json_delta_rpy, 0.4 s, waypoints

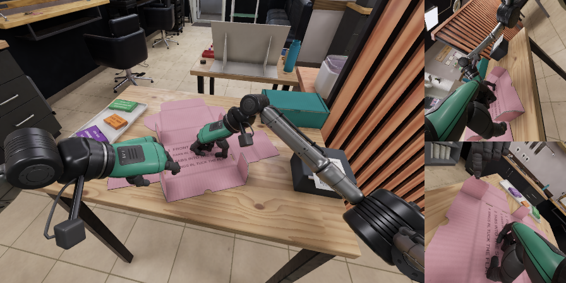R 543 -50 -4, 1 1 -100, 23 97 1, 17, tips 15 24 104, 17 68 105, 7 44 73, -9 41 64, -22 39 58. L 418 73 86, 35 -8 -93, -25 95 -17, 33, tips 15 -12 124, 15 -78 125, 6 -44 74, -10 -40 66, -22 -39 60. Base. Head -6 34. Camera 162 -10 434, 72 -9 -69, -10 -99 2

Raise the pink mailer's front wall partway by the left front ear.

{"right": {"position": {"x": -1.1, "y": -0.5, "z": -14.4}, "rotation": {"roll": -0.4, "pitch": 0.8, "yaw": 0.0}, "grip": 0.21, "thumb": {"thumb_x": 1.7, "thumb_y": -1.5, "thumb_z": 2.2}, "index": {"index_x": -1.1, "index_y": 3.0, "index_z": 2.7}, "middle": {"middle_x": 0.0, "middle_y": 0.0, "middle_z": -0.7}, "ring": {"ring_x": 0.0, "ring_y": 0.0, "ring_z": 0.1}, "little": {"little_x": 0.2, "little_y": 0.5, "little_z": -0.6}}, "left": {"position": {"x": 1.3, "y": -0.5, "z": -8.6}, "rotation": {"roll": 0.0, "pitch": 0.2, "yaw": 0.1}, "grip": 0.24, "thumb": {"thumb_x": 0.0, "thumb_y": -7.9, "thumb_z": 0.0}, "index": {"index_x": 0.0, "index_y": 6.0, "index_z": 0.0}, "middle": {"middle_x": 0.0, "middle_y": 0.0, "middle_z": 0.1}, "ring": {"ring_x": -0.1, "ring_y": 0.0, "ring_z": 0.0}, "little": {"little_x": 0.7, "little_y": 0.5, "little_z": -0.4}}, "base": {"forward": 0.0, "left": 0.1, "turn_left": 0.0}}
